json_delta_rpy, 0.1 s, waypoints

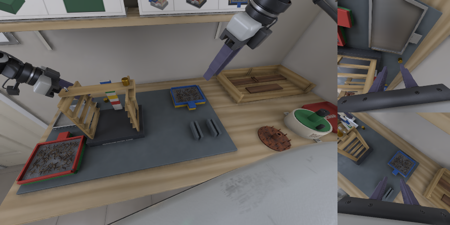R 425 -286 248, 32 13 -94, 36 -93 -1, 46. L 644 192 102, 16 -57 -81, 96 28 -1, 46. Base. Camera 143 -26 452, 61 -22 -76, -33 -94 0

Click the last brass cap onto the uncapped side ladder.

{"right": {"position": {"x": -3.8, "y": -13.9, "z": 0.3}, "rotation": {"roll": -0.2, "pitch": 0.2, "yaw": -0.4}}, "left": {"position": {"x": 39.2, "y": -24.1, "z": -15.1}, "rotation": {"roll": -1.5, "pitch": -1.3, "yaw": 5.0}}, "base": {"forward": 0.1, "left": 0.0, "turn_left": 0.0}}
